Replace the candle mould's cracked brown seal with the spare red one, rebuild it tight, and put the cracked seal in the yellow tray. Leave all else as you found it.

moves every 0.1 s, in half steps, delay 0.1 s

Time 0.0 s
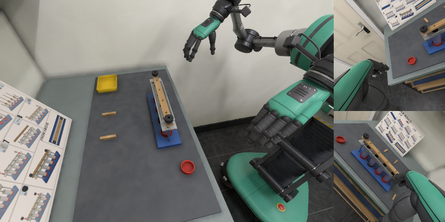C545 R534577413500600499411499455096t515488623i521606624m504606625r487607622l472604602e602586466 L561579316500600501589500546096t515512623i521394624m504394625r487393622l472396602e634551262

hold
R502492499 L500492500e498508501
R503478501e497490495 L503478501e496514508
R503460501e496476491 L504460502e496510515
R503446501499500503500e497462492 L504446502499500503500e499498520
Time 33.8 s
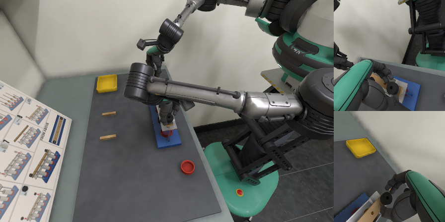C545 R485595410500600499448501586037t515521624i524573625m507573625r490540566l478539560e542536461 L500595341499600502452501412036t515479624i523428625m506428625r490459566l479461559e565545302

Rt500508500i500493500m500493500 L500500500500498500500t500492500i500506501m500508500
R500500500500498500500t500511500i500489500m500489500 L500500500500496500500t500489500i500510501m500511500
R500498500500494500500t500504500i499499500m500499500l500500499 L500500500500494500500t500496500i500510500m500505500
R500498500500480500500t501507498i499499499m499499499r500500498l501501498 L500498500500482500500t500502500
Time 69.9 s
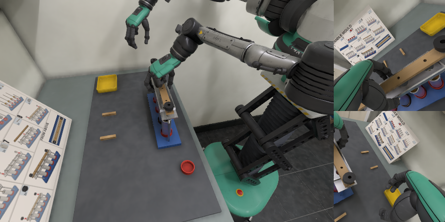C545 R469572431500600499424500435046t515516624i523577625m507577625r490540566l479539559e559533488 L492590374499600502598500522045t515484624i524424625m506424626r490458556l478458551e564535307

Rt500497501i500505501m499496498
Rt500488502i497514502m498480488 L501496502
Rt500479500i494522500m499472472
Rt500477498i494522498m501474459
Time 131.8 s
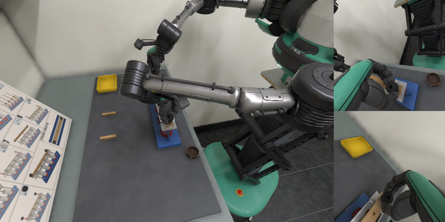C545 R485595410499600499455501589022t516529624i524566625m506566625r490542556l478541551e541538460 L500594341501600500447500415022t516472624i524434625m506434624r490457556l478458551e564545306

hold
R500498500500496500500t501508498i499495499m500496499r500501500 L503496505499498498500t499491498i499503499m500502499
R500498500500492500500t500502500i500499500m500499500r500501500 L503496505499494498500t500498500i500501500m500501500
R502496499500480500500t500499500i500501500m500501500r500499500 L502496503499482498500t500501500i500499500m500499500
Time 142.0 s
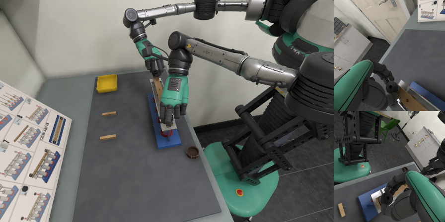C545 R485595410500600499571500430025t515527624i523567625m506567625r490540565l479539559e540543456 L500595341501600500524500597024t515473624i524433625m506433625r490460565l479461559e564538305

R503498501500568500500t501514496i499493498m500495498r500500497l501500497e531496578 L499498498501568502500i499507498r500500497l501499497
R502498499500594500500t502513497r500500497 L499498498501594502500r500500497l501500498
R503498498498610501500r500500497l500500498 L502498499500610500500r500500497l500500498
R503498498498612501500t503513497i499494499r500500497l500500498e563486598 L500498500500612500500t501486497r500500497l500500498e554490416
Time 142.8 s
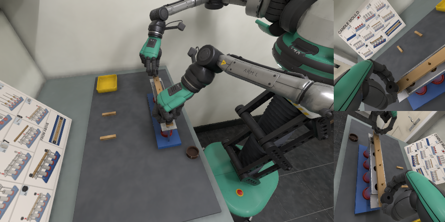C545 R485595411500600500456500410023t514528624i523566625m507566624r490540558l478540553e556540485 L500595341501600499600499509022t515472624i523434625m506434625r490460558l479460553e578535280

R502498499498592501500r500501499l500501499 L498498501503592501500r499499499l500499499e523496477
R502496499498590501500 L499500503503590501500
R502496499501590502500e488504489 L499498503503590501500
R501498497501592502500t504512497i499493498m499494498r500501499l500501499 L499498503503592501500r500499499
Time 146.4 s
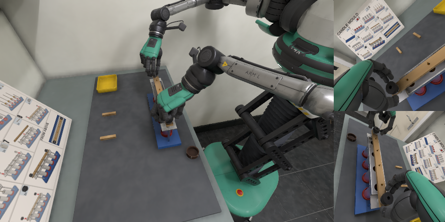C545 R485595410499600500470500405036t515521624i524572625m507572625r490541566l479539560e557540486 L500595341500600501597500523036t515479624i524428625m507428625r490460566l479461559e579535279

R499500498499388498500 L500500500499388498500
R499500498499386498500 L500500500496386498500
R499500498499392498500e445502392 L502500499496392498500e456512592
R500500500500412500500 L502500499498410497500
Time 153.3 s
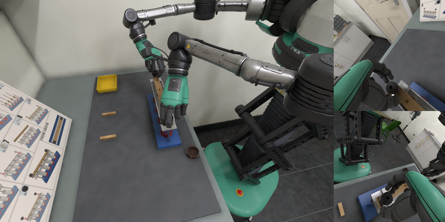C545 R485595410500600498574499433037t515521624i523573625m506573625r490540566l478539560e540544456 L500595341500600500519500598036t515479624i524427625m506428625r490460566l479461559e564539305

Rt500502500i500498500m500498500 Lt500498500i500501500m500502500
Rt500508500i500492500m500492500 L500500500500502500500t500493500i500507500m500507500
R500500500500502500500t500506500i500494500m500494500 Lt499489500i500511500m500511500
Rt500505499i500498499m500498499l501500499 L500498500500504500500t500497500i500501500m500501500
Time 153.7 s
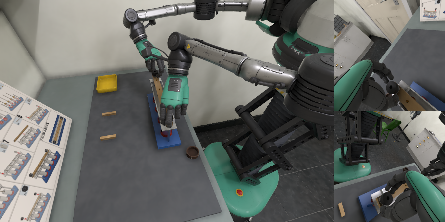C545 R485595410500600499574499432032t515523624i523570625m506570625r490540566l478539560e540544456 L500595341500600500520500598032t516477624i524430625m506430625r490460566l479461559e564539305

R500498500500506500500t501509498i500497499m500497499r500500497l501500498 L500498500500506500500t500493498i499500499m500501499r500500498l500499499
R502498499500518500500t501514497i499495499m500495498l501500497 L500500500500518500500t501488496i499503498m500503497r500500497l501500497
R502498499500534500500t501513497r500500497e513494542 L500498500500534500500t501488497m500505498l501500497
R503498501500564500500t501514496i499494498m500494498r500500497l501500497 L499498498500564500500t501488497i500505499m500506498r500500497l501500497
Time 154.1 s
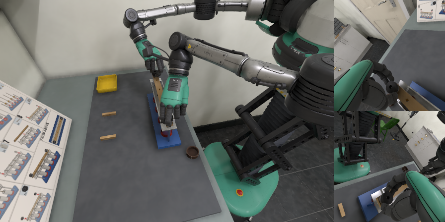C545 R485595410500600499570499428024t515528624i524566625m506566625r490540563l479539558e540544458 L500595341501600500526500597024t516472624i523433624m506433625r490459564l479461558e564539304

R502500499500592500500i499493498 L499498498500592500500r500500497e533480427
R504498499500610500500r500500497l500500498 L502498499500608500500m500506498l500500498
R503498498498614501500t503514497r500501497l500500498 L500498500502612499500r500500497l500500498
R502498499498610501500e559482581 L500500500503610501500t500488497l500499498e556496419
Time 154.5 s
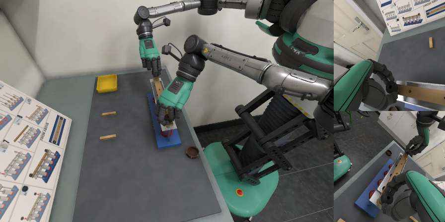C545 R485595411500600500521500402022t514528624i523565625m507566624r490540560l479539555e548543474 L500595341501600499573500569023t516472624i524434624m506434624r491460561l479461555e570536291

R502498499498606501500i500495499r500501498l500501498 L500498500503608501500
R502498499498600501500 L500498500503602501500r499499498l500499498
R502498499498596501500 L498498501503596501500
R502498499498592501500t505514496m499494498r500501499l500501499 L498498501503592501500e527500472
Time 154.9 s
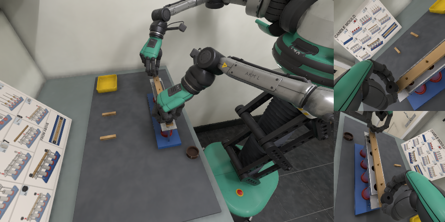C545 R485595411500600500450500413022t513528624i524565625m507566625r490541558l479540552e558539487 L500595341501600499600499502023t516472624i524434624m506434624r490459558l479460552e580536277

R502498499498590501500 L498500501503590501500r500499499l500499499
R502498499500590500500 L499498503503590501500
R501498497501592502500i498493498r500501499l500501499 L499498503503592501500
R499498498501594502500 L499498503502594499500m500505499r500499499
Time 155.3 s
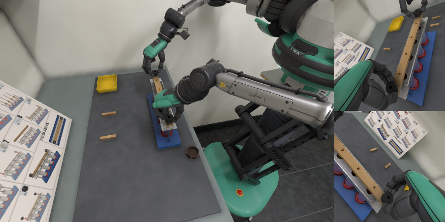C545 R485595411500600498409500458022t514529624i524566625m506566625r490542557l478541551e559538488 L500595341501600499582499443023t515473624i524435624m506434624r490458557l478459551e584538274

R499498498501598502500 L499498503502596499500
R499498498502604499500 L499498503502604499500
R499498498502610499500 L499498503502610499500
R499498498502614499500e443492408 L501498504502614499500
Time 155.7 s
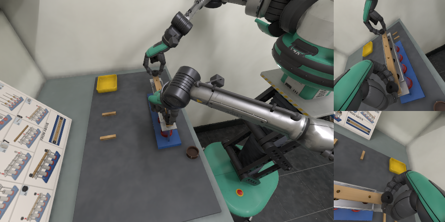C545 R485595410500600498403500524022t515529624i523566625m506566625r490542556l478542551e552538480 L500595341500600499530499405023t516473624i524435624m506435625r490458556l478459551e578545280

R499498498503608501500 L501498504502608499500
R499496498503590501500 L503496505501590497500
R499498498502564499500 L503496505501564497500
R500498500502534499500 L503496505499534498500
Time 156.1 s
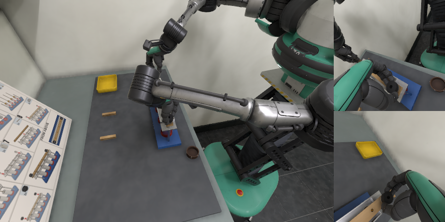C545 R485595410499600498442501582022t515529624i523566625m506566625r490542556l478542551e542538464 L500595341500600501460501408023t517473624i524434625m506434625r490458556l478459551e566546300

hold
hold
R500498500502496499500t502511497i499493498m500495498 L502496503499498498500t498489497m500504498
R500498500500492500500t501504499i500497499m500498499 L502498503499494498500t499495499i500501500m500502499
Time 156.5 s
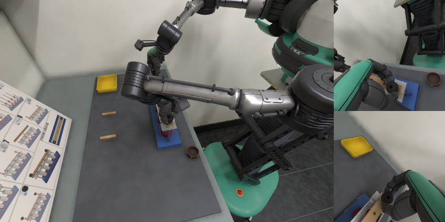C545 R485595410499600499455501589022t515529624i523566625m506566625r490542556l478542551e541539460 L500595341500600501447501415023t517473624i524434624m506435625r490458556l478459551e564546306

R500496500500482500500t500499500i500501500m500501500e505488511 L502498503499482498500t500501500i500499500m500499500
R500498500500466500500t500499500i500501500 L502498503499466498500t500501500i500499500m500499500
R500498500500434500500t500499500i500502500m500502500 L501498502499434498500t500501500i500498500m500498500e537500415
R501500502500406500500t500498500i500502500m500502500 L503500501500406500500t500501500i500497500m500497500
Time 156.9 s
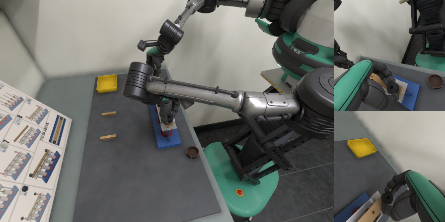C545 R485595410499600499444500583026t515527624i523568625m506567625r490542556l478542551e542537462 L500595341501600500458500409026t517475625i524433625m506434625r490458556l478459551e566546302

R502498503500390500500t500495500i500504500m500504500e549494588 L504500499500390500500t500503500i500496500m500496500
R502496503500388500500t500494500m500504500r500498503l500499501 L504498499501386502500i500498500
R502496503498392501500t500496500r500498506l501498505 L503498501501390502500m500497500r500500501l500500501
R502502503498396501500i500501500m501501500r500499505l501499504 L503500501501396502500i500499500r500500503l500501503
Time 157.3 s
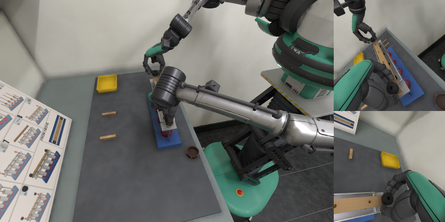C545 R485595410500600500404500528034t515522624i523571625m506571625r490542557l478541551e550536478 L500595341501600499525499403033t516478625i524430625m506430625r490458556l478459551e577545282

R499500503498402501500r500500503l501499506 L500500500501402502500t499501500i500498501r500501503l501503504e528460469
R498500501498406501500r500500502 L500500500501408502500r500502506l501502505
R498500501498408501500r500500502l500499504 L500500500500410500500m500499501l500501503
R501500502497410499500r500500502 L500500500500408500500r500500504l500500502
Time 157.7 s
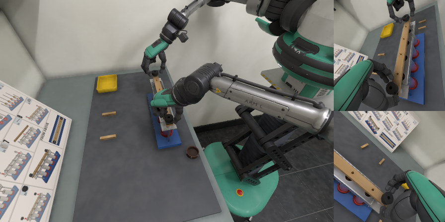C545 R485595410500600500408500461037t515521624i523572625m507572625r490540562l479539558e559538488 L500595341501600500581500441036t516479625i524428625m506428625r490459560l479461555e584538274

R499500503497410499500r500500502 L500498500498408501500r500500502l500500502
R498498501497406499500r500500502 L500500500498406501500r500500502
R497500499500404500500e470512470 L499500498498404501500r500500502l501500502
R499500498500400500500 L499500498500398500500
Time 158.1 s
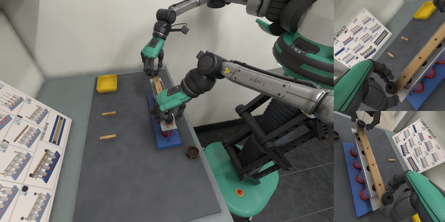C545 R485595411499600500449499414037t515521624i523572625m507572625r490540565l478539560e558540487 L500595341500600500600500499037t516479625i524428626m506427626r490459565l478461558e581535277

R499500498500392500500 L499500498499392498500r500500501l500500501e445498573
R499498498499388498500 L500498500499388498500
R499500498499386498500 L500498500496386498500
R500502500501394497500 L503502501496394498500e455516590
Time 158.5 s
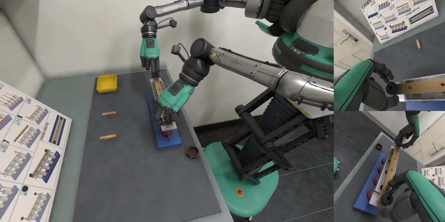C545 R485595410499600499518500402037t515521624i523572625m507572625r490540565l479539560e549543476 L500595341500600501575499566037t516479625i524428626m506427626r490459566l479461559e571536290

R502500499502412499500 L503500501498412497500
R502498499502440499500 L504500499499438498500
R502496499502470499500 L504500499499468498500
hold
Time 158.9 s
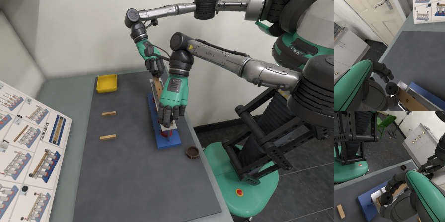C545 R485595410499600498571499429037t515521624i523572625m507572625r490540565l479539560e540544458 L500595341500600500524500597037t516479625i524428626m506427626r490459566l478461559e564539304

hold
hold
Rt500502500i500499500m500498500 L500498500500502500500t499497500i500503500m500503500
R500500500500502500500t500508500i500493500m500493500 Lt499492500i500509500m500509500
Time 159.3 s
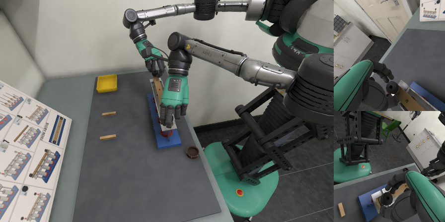C545 R485595410500600499574499432037t515521624i523572625m507572625r490540565l479539560e540544456 L500595341500600500520500598036t516479625i524428626m506427626r490459566l478461559e564539305

R500500500500504500500t500509500i500492500m500492500e504492507 L500498500500504500500t500489500i500506500m500506500
R501500502500506500500t500504499i500499500m500499500l500500499 L500500500500506500500t500495500i499506500m500506500
R501500502500518500500t500508498i500498499m500498499r500500498l501501498 L500500500500520500500t500498499i499503499m500502499
R502500499500538500500t501513496i499495498m499496498r500500497l501500497 L502500499500538500500t501493497i499505498m500505497r500500498l501499499
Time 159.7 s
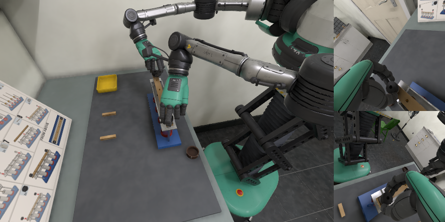C545 R485595410500600499572499430026t515526624i524568625m507567625r490540565l478539559e540543456 L500595341500600500523500597024t515474625i524434626m506434626r490459566l478461559e564539305

R502500499500568500500i499495499l501500497 L500500500500568500500t501486496i499507498m500506497r500500497l501500497e524480443
R503498501500594500500t502513497i499495499m500495498r500500497 L501498502500594500500t501485496i499507498l501500497
R504498499500610500500m500496499r500500497l500500498e560492607 L501498502502608499500r500500497
R504498499498612501500l500500498 L501498502502612499500m500506498r500500497l501500497
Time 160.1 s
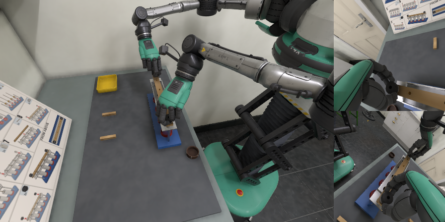C545 R485595411500600500529500404023t514528624i523567625m506566624r491540562l479539556e545543469 L500595341501600499568500573022t515472624i524435625m506435625r490460563l479461557e568536295

R503498498498610501500t503512497r500500497l500501498 L500498500503610501500e554496423
R502498499498606501500l500501498 L500498500503606501500r500500497l500500498
R503498498498600501500 L501498502503598501500l500500498
R502498499498594501500t504513497r499501498l500501498 L501500502501594502500r499499497l500499498
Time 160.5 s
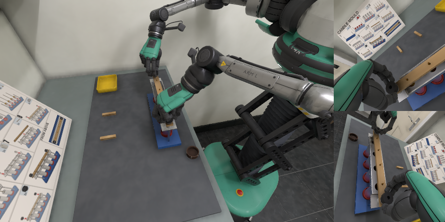C545 R485595411500600500456500410023t513528624i523566625m506566625r491540559l479540553e556540485 L500595341501600500600499508022t515473624i524436625m506435625r491460560l479461554e578535280

R502498499498592501500 L501500502501592502500e523496477
R502498499500590500500 L501500502502590499500
R502496499501590502500t504512497m500495498r500501499l500501499 L498498501502590499500t501486496r500499498l500499499
R501498497501592502500 L498500501502592499500
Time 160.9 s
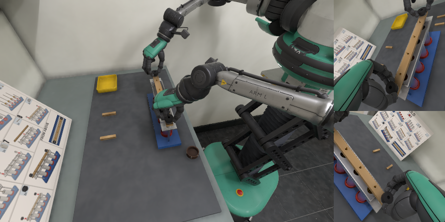C545 R485595411500600499412500453023t513529624i523567625m506567625r490541557l478541552e560537489 L500595341501600500586499448022t515473624i524436625m506435625r490459558l479460552e584536274

R501498497501594502500 L499498503501594502500
R501498497500598500500t504511497i499493499m500494498r500502499 L501498502501598502500t500486496r500498499l500499499
R499498498502606499500 L501498502502606499500
R498498497502612499500 L501498502502612499500
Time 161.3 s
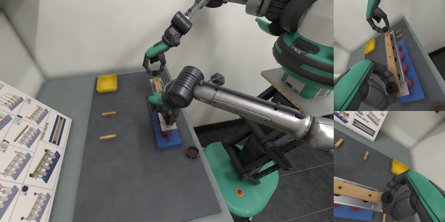C545 R485595410500600498401500517023t514529624i523567625m506567625r490543556l478542551e554537483 L500595341500600500537500407022t516473624i524436625m507436625r490457556l478459551e580543278

R498498497503614501500e442492406 L501498502502614499500
R499498498503604501500 L501496502500606500500
R499496498504586499500 L502496503499588498500
R499496498503560498500 L502496503499560498500
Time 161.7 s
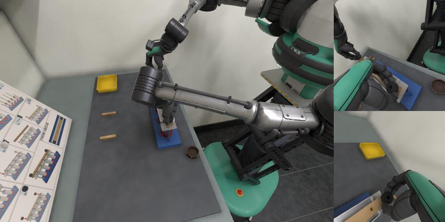C545 R485596410499600498438501578023t514529624i523567625m506566625r490543556l478542551e544537467 L500595341500600501465501406022t516473624i524436625m507436625r490457556l478458550e568547295

R499496498502532499500 L502496503498530497500t498486496m499504498
L502496503497512499500
hold
hold
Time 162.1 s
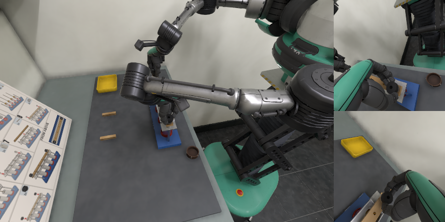C545 R485595410499600499455501589023t514529624i523567626m506566625r490543556l478542551e541539460 L500595341500600501447501415022t516473624i524436625m506436625r490457556l478458550e564546306

R500498500500496500500t502509498i500495499m500496499 L502496503497498499500t497489497i500505499m500503499
R500498500500492500500t501503499i500498499m500498499 L501496502497494499500t499496499i500502500m500501500
R500498500502480499500t500499500i500501500m500501500e504488509 L501496502499482498500t500501500i500499500m500499500
R500498500502464499500t500499500m500501500 L501498502499464498500i499499500m500499500
